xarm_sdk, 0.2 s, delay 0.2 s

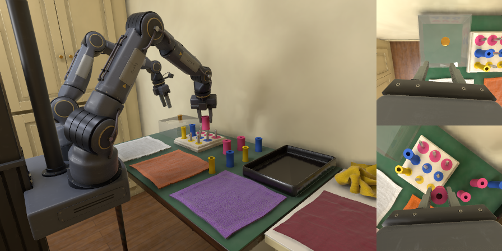R 587 -84 147, 25 22 -94, 65 -76 0, 36. L 595 256 178, 26 -2 -97, -9 -100 0, 53. Base. Camera -96 -868 412, 57 77 -27, 79 -61 -7
right.set_servo_cartesian([587.2, -84.3, 147.4, -179.9, -19.5, 40.2])
right.set_gripper_position(279)
left.set_servo_cartesian([594.9, 255.5, 178.1, 180.0, -15.1, -5.1])
left.set_gripper_position(409)
base.move(0.0, 0.0, 0.0)

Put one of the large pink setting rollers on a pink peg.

right.set_servo_cartesian([633.5, -11.8, 147.1, -179.8, -20.0, 40.2])
right.set_gripper_position(257)
left.set_servo_cartesian([594.8, 255.9, 177.9, 179.9, -15.1, -5.1])
base.move(-0.1, -0.1, 0.0)
